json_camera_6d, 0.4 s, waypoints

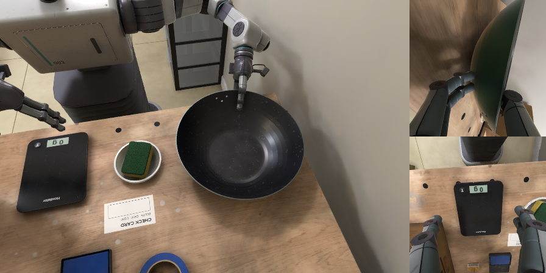R -425 -21 604, -2 53 85, 98 -16 12, 126, tips 0 -75 146, 12 74 147, -12 74 147. L 108 -94 781, -9 99 -8, -2 -8 -100, 2, tips 0 7 145, 12 -13 146, -12 -12 146. Camera 1293, 2 -53 -85
{"right": {"position": [-0.425, -0.021, 0.604], "rotation": [-0.200, -0.833, 0.516, 0.980, -0.161, 0.120], "gripper": 0.126, "thumb": [0.000, -0.075, 0.146], "index": [0.012, 0.074, 0.147], "middle": [-0.012, 0.074, 0.147]}, "left": {"position": [0.108, -0.094, 0.781], "rotation": [0.996, 0.090, -0.027, -0.020, -0.078, -0.997], "gripper": 0.002, "thumb": [0.000, 0.007, 0.145], "index": [0.012, -0.013, 0.146], "middle": [-0.012, -0.012, 0.146]}}

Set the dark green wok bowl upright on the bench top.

{"right": {"position": [-0.425, -0.021, 0.604], "rotation": [-0.200, -0.833, 0.515, 0.980, -0.161, 0.119], "gripper": 0.126, "thumb": [0.000, -0.075, 0.146], "index": [0.012, 0.074, 0.147], "middle": [-0.012, 0.074, 0.147]}, "left": {"position": [0.108, -0.095, 0.780], "rotation": [0.996, 0.089, -0.027, -0.018, -0.092, -0.996], "gripper": 0.011, "thumb": [0.000, 0.012, 0.144], "index": [0.012, -0.019, 0.146], "middle": [-0.012, -0.018, 0.146]}}
